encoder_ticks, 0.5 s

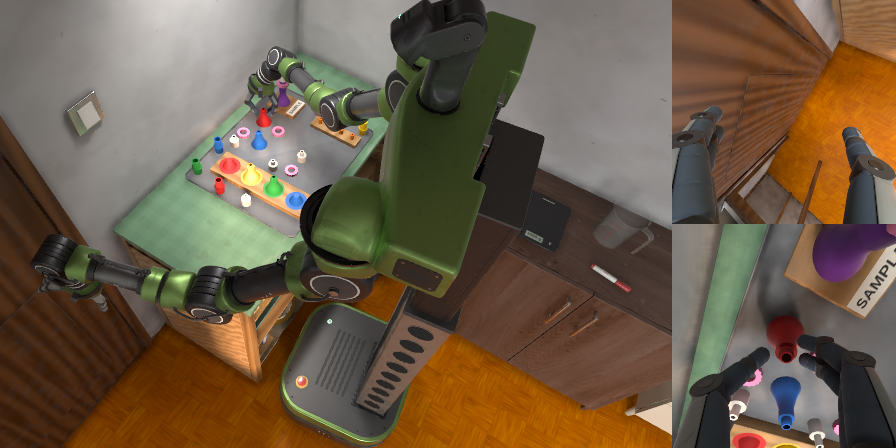R joints 34 37 47 37 -65 112, 640 -520 64, -1 0 -100, -91 -41 1, 31, tips 0 -25 145, 12 23 147, -12 24 147. L joints 12 35 64 0 -111 0, 707 354 145, 47 10 -88, -86 -18 -48, 126, tips 0 75 145, 12 -74 147, -12 -74 147. Torso joints 718. Base. Camera 4 596 1325, 14 -53 -84, -92 -39 9
2430,2469,2582,2465,1308,3323,31,0,-25,145,12,23,147,-12,24,147,2185,2450,2781,2047,787,2047,126,0,75,145,12,-74,147,-12,-74,147,718,0,0,2048

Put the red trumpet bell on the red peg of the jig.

2430,2472,2570,2468,1317,3316,14,0,-17,145,12,12,147,-12,14,147,2185,2450,2781,2047,786,2047,126,0,75,145,12,-74,147,-12,-74,147,718,0,0,2048
